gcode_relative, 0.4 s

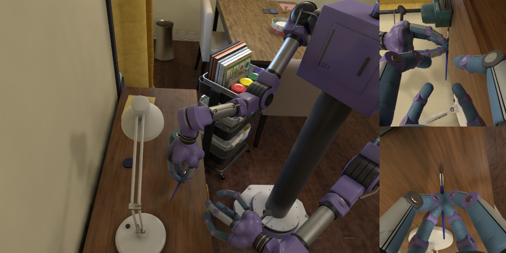R 729 -122 60, 14 10 -98, 18 97 13, 2, tips 0 -11 179, 11 0 179, 0 11 180, -11 0 179. L 710 55 87, 14 -98 -15, -68 1 -73, 60, tips 0 40 179, 40 0 179, 0 -39 179, -39 0 179. Camera 1130 386 926, -47 -57 -68, -82 57 8

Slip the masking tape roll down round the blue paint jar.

T1 G91 G1 X0.9 Y-1.5 Z5.3 A0.1 B-3.8 C15.1 S0.0
T2 G91 G1 X0.0 Y0.0 Z0.0 A0.0 B0.0 C0.0 S59.6
